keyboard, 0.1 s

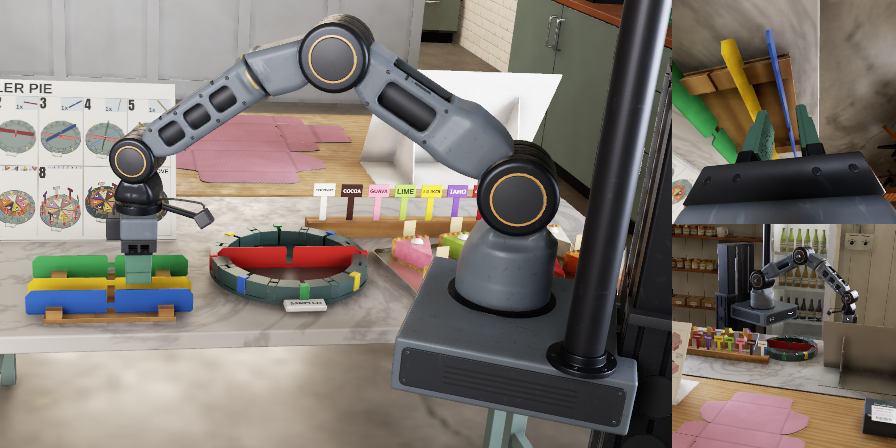R -258 642 1411, 0 100 0, 20 0 -98, 30. Base. Camera 721, 3 36 93, 100 -8 0

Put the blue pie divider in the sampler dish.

> a1 s1
